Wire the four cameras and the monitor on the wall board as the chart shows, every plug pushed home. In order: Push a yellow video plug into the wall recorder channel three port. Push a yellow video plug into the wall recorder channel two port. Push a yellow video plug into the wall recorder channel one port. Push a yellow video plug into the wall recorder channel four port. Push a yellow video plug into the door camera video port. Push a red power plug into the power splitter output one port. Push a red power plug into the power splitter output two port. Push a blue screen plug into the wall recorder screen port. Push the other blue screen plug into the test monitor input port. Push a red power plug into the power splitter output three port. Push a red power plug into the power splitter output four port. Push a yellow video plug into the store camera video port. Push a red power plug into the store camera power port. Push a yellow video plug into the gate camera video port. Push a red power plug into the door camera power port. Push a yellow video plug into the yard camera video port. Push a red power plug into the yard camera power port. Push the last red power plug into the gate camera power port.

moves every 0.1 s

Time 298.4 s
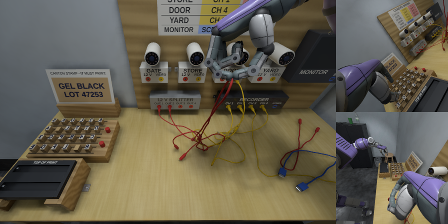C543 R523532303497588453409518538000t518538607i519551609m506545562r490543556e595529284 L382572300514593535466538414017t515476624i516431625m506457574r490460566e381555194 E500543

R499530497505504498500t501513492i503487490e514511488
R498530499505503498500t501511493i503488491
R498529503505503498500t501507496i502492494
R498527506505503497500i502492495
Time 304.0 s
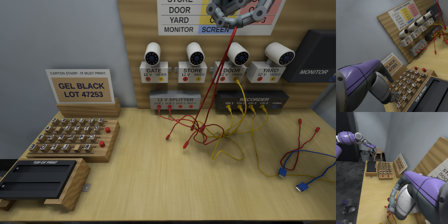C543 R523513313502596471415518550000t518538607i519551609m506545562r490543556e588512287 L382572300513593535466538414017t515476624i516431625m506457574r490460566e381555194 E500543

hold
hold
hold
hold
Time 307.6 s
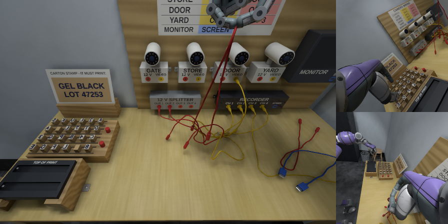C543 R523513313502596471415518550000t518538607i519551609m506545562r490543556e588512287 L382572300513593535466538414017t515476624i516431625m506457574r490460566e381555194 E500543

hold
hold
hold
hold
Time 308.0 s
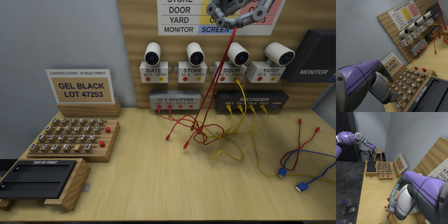C543 R523513313502596471415518550000t518538607i519551609m506545562r490543556e588512287 L382572300514593535466538414017t515476624i516431625m506457574r490460566e381555194 E500543

hold
hold
hold
hold
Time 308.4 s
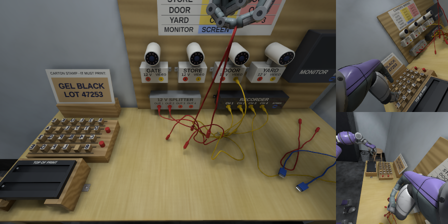C543 R523513313502596471415518550000t518538607i519551609m506545562r490543556e588512287 L382572300514593535466538414017t515476624i516431625m506457574r490460566e381555194 E500543

hold
hold
hold
hold
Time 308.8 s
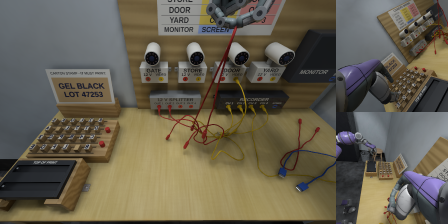C543 R523513313502596471415518550000t518538607i519551609m506545562r490543556e588512287 L382572300513593535466538414017t515476624i516431625m506457574r490460566e381555194 E500543

hold
hold
hold
hold
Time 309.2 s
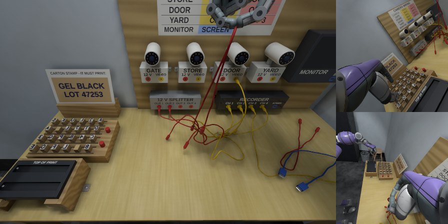C543 R523513313502596471415518550000t518538607i519551609m506545562r490543556e588512287 L382572300514593535466538414017t515476624i516431625m506457574r490460566e381555194 E500543

hold
hold
hold
hold
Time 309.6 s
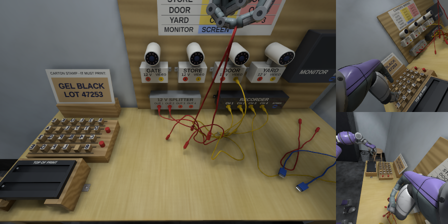C543 R523513313502596471415518550000t518538607i519551609m506545562r490543556e588512287 L382572300513593535466538414017t515476624i516431625m506457574r490460566e381555194 E500543

hold
hold
hold
hold
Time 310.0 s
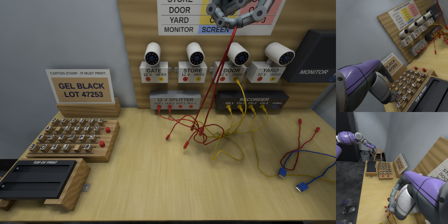C543 R523513313502596471415518550000t518538607i519551609m506545562r490543556e588512287 L382572300514593535466538414017t515476624i516431625m506457574r490460566e381555194 E500543

hold
hold
hold
hold
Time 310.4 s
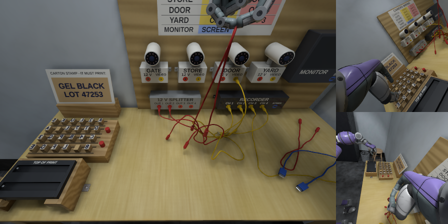C543 R523513313502596471415518550000t518538607i519551609m506545562r490543556e588512287 L382572300513593535466538414017t515476624i516431625m506457574r490460566e381555194 E500543

hold
hold
hold
hold
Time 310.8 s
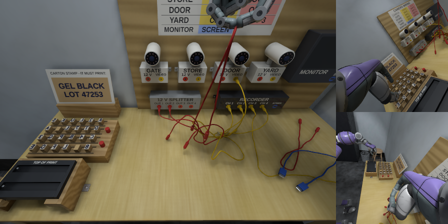C543 R523513313502596471415518550000t518538607i519551609m506545562r490543556e588512287 L382572300514593535466538414017t515476624i516431625m506457574r490460566e381555194 E500543

hold
hold
hold
hold
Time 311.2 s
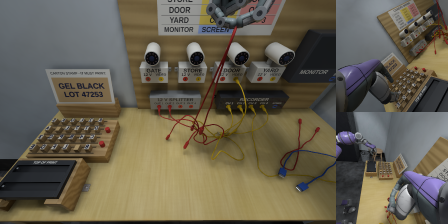C543 R523513313502596471415518550000t518538607i519551609m506545562r490543556e588512287 L382572300513593535466538414017t515476624i516431625m506457574r490460566e381555194 E500543

hold
hold
hold
hold
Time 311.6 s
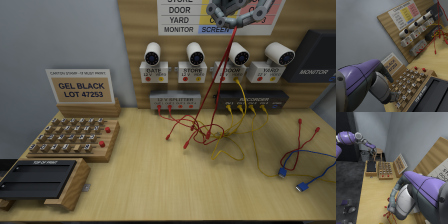C543 R523513313502596471415518550000t518538607i519551609m506545562r490543556e588512287 L382572300513593535466538414017t515476624i516431625m506457574r490460566e381555194 E500543

hold
hold
hold
hold
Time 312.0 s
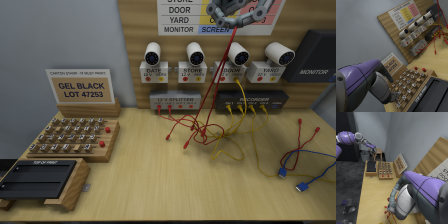C543 R523513313502596471415518550000t518538607i519551609m506545562r490543556e588512287 L382572300514593535466538414017t515476624i516431625m506457574r490460566e381555194 E500543

hold
hold
hold
hold
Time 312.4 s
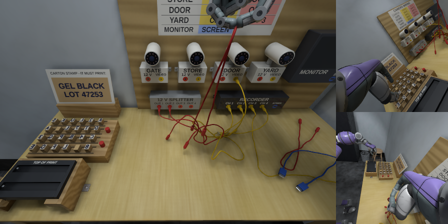C543 R523513313502596471415518550000t518538607i519551609m506545562r490543556e588512287 L382572300514593535466538414017t515476624i516431625m506457574r490460566e381555194 E500543

hold
hold
hold
hold
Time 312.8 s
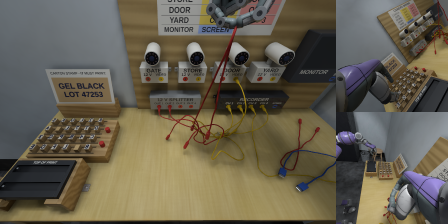C543 R523513313502596471415518550000t518538607i519551609m506545562r490543556e588512287 L382572300513593535466538414017t515476624i516431625m506457574r490460566e381555194 E500543

hold
hold
hold
hold
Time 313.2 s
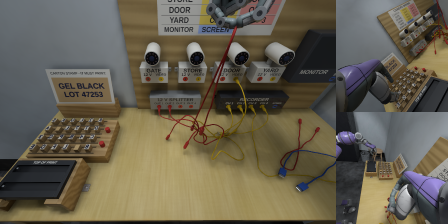C543 R523513313502596471415518550000t518538607i519551609m506545562r490543556e588512287 L382572300514593535466538414017t515476624i516431625m506457574r490460566e381555194 E500543

hold
hold
hold
hold
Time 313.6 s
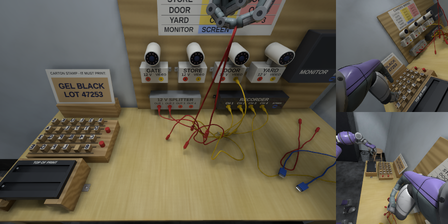C543 R523513313502596471415518550000t518538607i519551609m506545562r490543556e588512287 L382572300513593535466538414017t515476624i516431625m506457574r490460566e381555194 E500543

hold
hold
hold
hold
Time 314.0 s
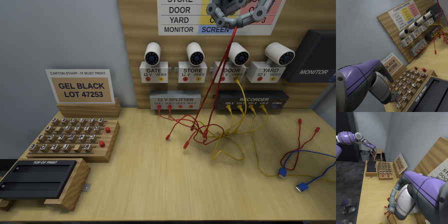C543 R523513313502596471415518550000t518538607i519551609m506545562r490543556e588512287 L382572300513593535466538414017t515476624i516431625m506457574r490460566e381555194 E500543

hold
hold
hold
hold
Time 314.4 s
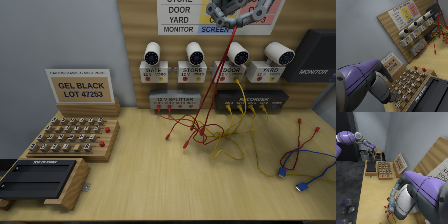C543 R523513313502596471415518550000t518538607i519551609m506545562r490543556e588512287 L382572300513593535466538414017t515476624i516431625m506457574r490460566e381555194 E500543

hold
hold
hold
hold
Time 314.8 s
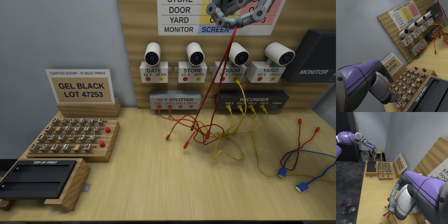C543 R523513313502596471415518550000t518538607i519551609m506545562r490543556e588512287 L382572300513593535466538414017t515476624i516431625m506457574r490460566e381555194 E500543

hold
hold
hold
hold
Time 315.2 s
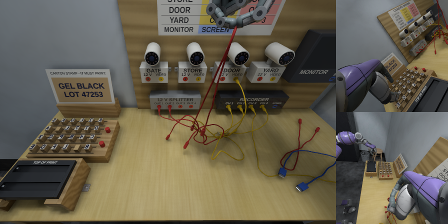C543 R523513313502596471415518550000t518538607i519551609m506545562r490543556e588512287 L382572300514593535466538414017t515476624i516431625m506457574r490460566e381555194 E500543

hold
hold
R505499509498503501500
R510499518497506503500
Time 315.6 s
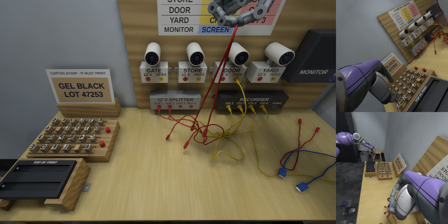C543 R524512315500595469417518552000t518538607i519551609m506545562r490543556e589512287 L382572300514593535466538414017t515476624i516431625m506457574r490460566e381555194 E500543

R512500523496506504500
R514499525496507503500
R514499525496507503500
R514499525497507504500
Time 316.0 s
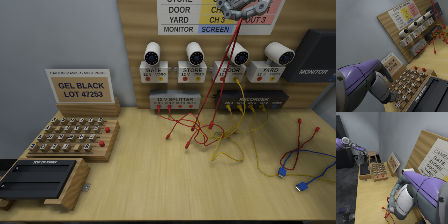C543 R529512326491593463421517560000t518538607i519551609m506545562r490543556e588513288 L382572300513593535466538414017t515476624i516431625m506457574r490460566e381555194 E500543

R514499526496507504500
R515499526496508503500
R515499526496508503500
R514499525497507503500
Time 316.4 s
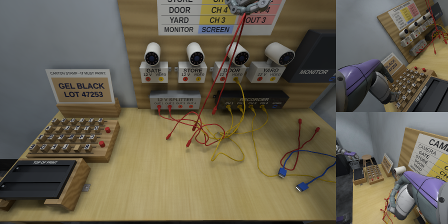C543 R535512336483590459427517566000t518538607i519551609m506545562r490543556e584512289 L382572300513593535466538414017t515476624i516431625m506457574r490460566e381555194 E500543

R514499525497507503500
R514499524496507503500
R512500521496506503500
R510500518497506502500
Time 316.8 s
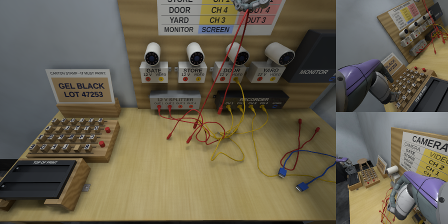C543 R541512347473585455434518573000t518538607i519551609m506545562r490543556e578508292 L382572300513593535466538414017t515476624i516431625m506457574r490460566e381555194 E500543

R506500510
R502499503
R500500500501500500500
hold
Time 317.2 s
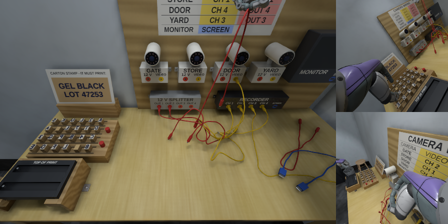C543 R541511349472585456435517574000t518538607i519551609m506545562r490543556e576506292 L382572300513593535466538414017t515476624i516431625m506457574r490460566e381555194 E500543

hold
hold
hold
hold
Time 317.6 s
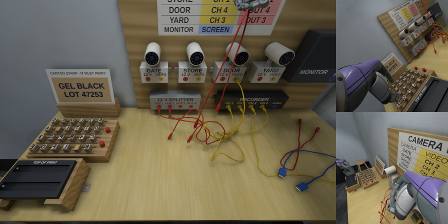C543 R541511349472585456435517574000t518538607i519551609m506545562r490543556e576507292 L382572300514593535466538414017t515476624i516431625m506457574r490460566e381555194 E500543

hold
hold
hold
hold
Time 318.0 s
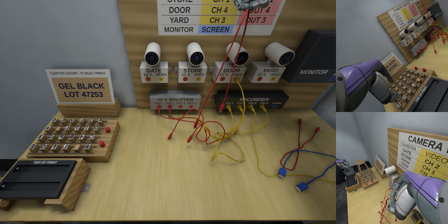C543 R541511349472585456435517574000t518538607i519551609m506545562r490543556e576507292 L382572300513593535466538414017t515476624i516431625m506457574r490460566e381555194 E500543

hold
hold
hold
hold
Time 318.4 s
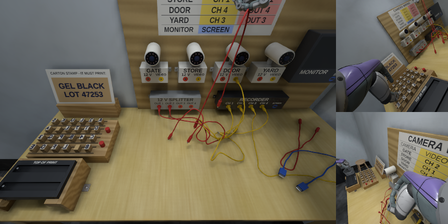C543 R541511349472585456435517574000t518538607i519551609m506545562r490543556e576507292 L382572300514593535466538414017t515476624i516431625m506457574r490460566e381555194 E500543

hold
hold
hold
hold
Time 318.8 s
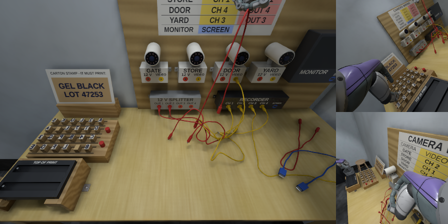C543 R541511349472585456435517574000t518538607i519551609m506545562r490543556e576507292 L382572300514593535466538414017t515476624i516431625m506457574r490460566e381555194 E500543

hold
hold
hold
hold
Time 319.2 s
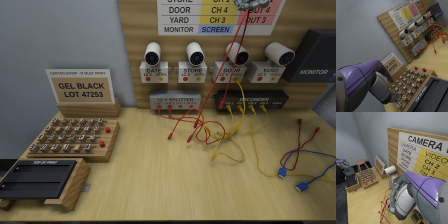C543 R541511349472585456435517574000t518538607i519551609m506545562r490543556e576507292 L382572300514593535466538414017t515476624i516431625m506457574r490460566e381555194 E500543

hold
hold
hold
hold
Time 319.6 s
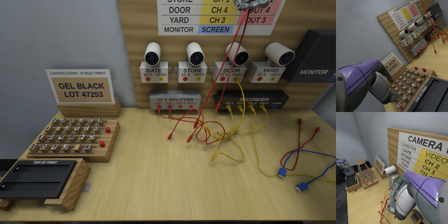C543 R541511349472585456435517574000t518538607i519551609m506545562r490543556e576507292 L382572300514593535466538414017t515476624i516431625m506457574r490460566e381555194 E500543

hold
hold
hold
hold
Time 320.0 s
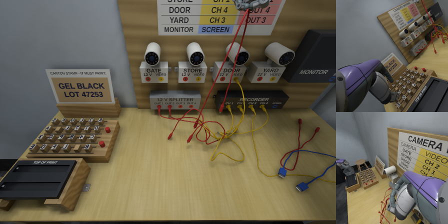C543 R541511349472585456435517574000t518538607i519551609m506545562r490543556e576507292 L382572300514593535466538414017t515476624i516431625m506457574r490460566e381555194 E500543

hold
hold
hold
hold
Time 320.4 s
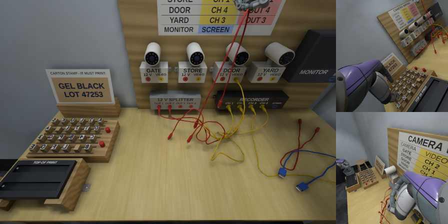C543 R541511349472585456435517574000t518538607i519551609m506545562r490543556e576507292 L382572300513593535466538414017t515476624i516431625m506457574r490460566e381555194 E500543

hold
hold
hold
hold
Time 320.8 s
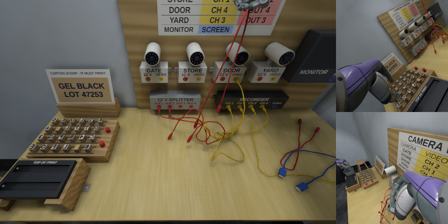C543 R541511349472585456435517574000t518538607i519551609m506545562r490543556e576507292 L382572300514593535466538414017t515476624i516431625m506457574r490460566e381555194 E500543

hold
hold
hold
hold
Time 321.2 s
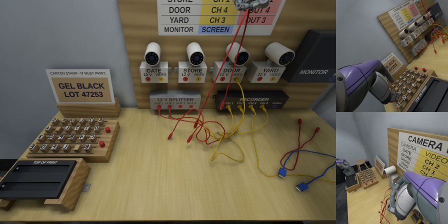C543 R541511349472585456435517574000t518538607i519551609m506545562r490543556e576507292 L382572300514593535466538414017t515476624i516431625m506457574r490460566e381555194 E500543

hold
hold
hold
hold
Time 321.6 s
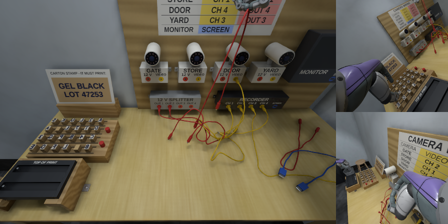C543 R541511349472585456435517574000t518538607i519551609m506545562r490543556e576507292 L382572300514593535466538414017t515476624i516431625m506457574r490460566e381555194 E500543

hold
hold
hold
hold
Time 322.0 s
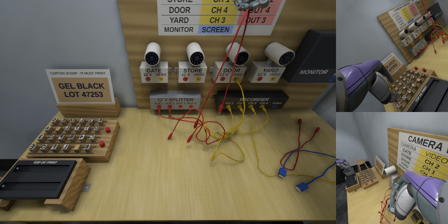C543 R541511349472585456435517574000t518538607i519551609m506545562r490543556e576507292 L382572300513593535466538414017t515476624i516431625m506457574r490460566e381555194 E500543

hold
hold
hold
hold
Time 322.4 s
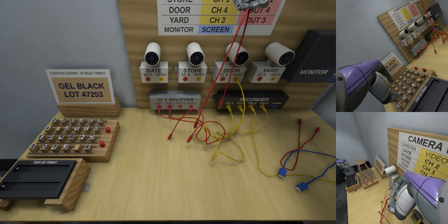C543 R541511349472585456435517574000t518538607i519551609m506545562r490543556e576507292 L382572300514593535466538414017t515476624i516431625m506457574r490460566e381555194 E500543

hold
hold
hold
hold
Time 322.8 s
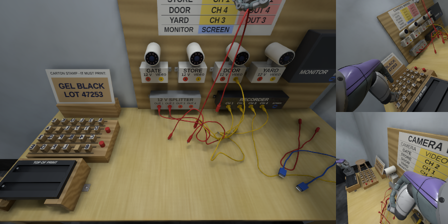C543 R541511349472585456435517574000t518538607i519551609m506545562r490543556e576507292 L382572300514593535466538414017t515476624i516431625m506457574r490460566e381555194 E500543

hold
hold
hold
hold
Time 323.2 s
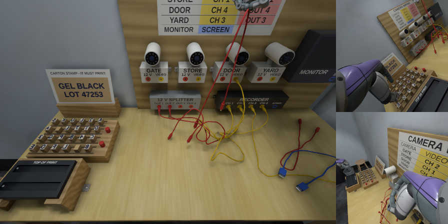C543 R541511349472585456435517574000t518538607i519551609m506545562r490543556e576507292 L382572300514593535466538414017t515476624i516431625m506457574r490460566e381555194 E500543

hold
hold
hold
hold
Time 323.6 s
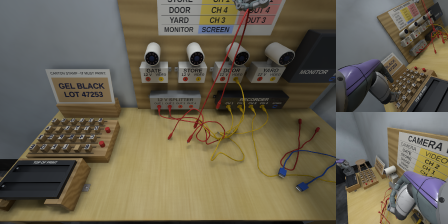C543 R541511349472585456435517574000t518538607i519551609m506545562r490543556e576507292 L382572300514593535466538414017t515476624i516431625m506457574r490460566e381555194 E500543

hold
hold
hold
hold
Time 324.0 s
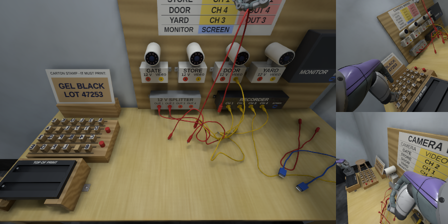C543 R541511349472585456435517574000t518538607i519551609m506545562r490543556e576507292 L382572300514593535466538414017t515476624i516431625m506457574r490460566e381555194 E500543

hold
hold
hold
hold
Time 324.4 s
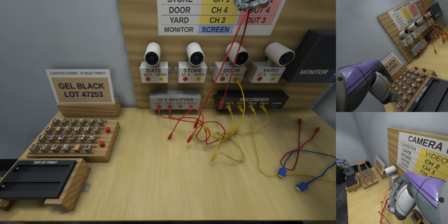C543 R541511349472585456435517574000t518538607i519551609m506545562r490543556e576507292 L382572300514593535466538414017t515476624i516431625m506457574r490460566e381555194 E500543

hold
hold
hold
hold
